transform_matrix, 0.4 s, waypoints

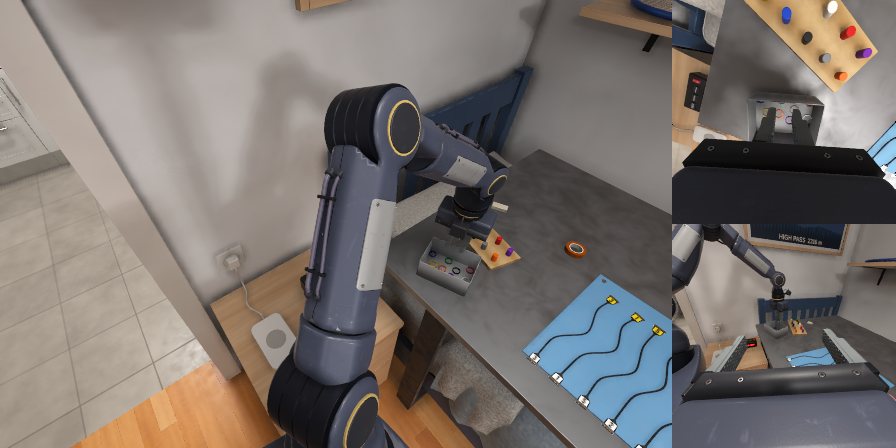R 418 -94 260, 24 97 -7, 96 -23 14, 110. L 518 398 78, 8 4 -100, 49 -87 0, 23. Camera 41 72 698, 31 61 -73, 88 -47 -2
right matrix: -0.115 0.964 0.240 0.418 0.099 -0.229 0.968 -0.094 0.988 0.135 -0.070 0.260; gripper: 0.110
left matrix: 0.869 0.489 0.078 0.518 0.487 -0.872 0.043 0.398 0.090 0.001 -0.996 0.078; gripper: 0.023

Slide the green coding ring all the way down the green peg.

right matrix: -0.116 0.964 0.239 0.418 0.099 -0.229 0.968 -0.093 0.988 0.136 -0.069 0.259
left matrix: 0.869 0.489 0.075 0.519 0.487 -0.872 0.044 0.403 0.087 -0.002 -0.996 0.016
